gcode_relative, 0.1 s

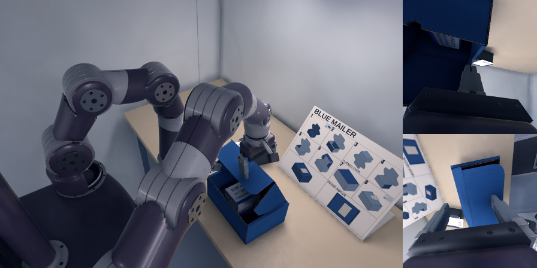R 546 41 268, 15 0 -99, -99 1 -15, 94. L 489 183 168, 79 1 -61, -3 100 -2, 2. Base. Camera 77 -409 951, 38 65 -66, 85 -53 -3

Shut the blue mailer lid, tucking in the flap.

T1 G91 G1 X0.1 Y-0.1 Z-0.4
T2 G91 G1 X0.0 Y0.0 Z0.0 A0.0 B0.0 C0.0 S0.0
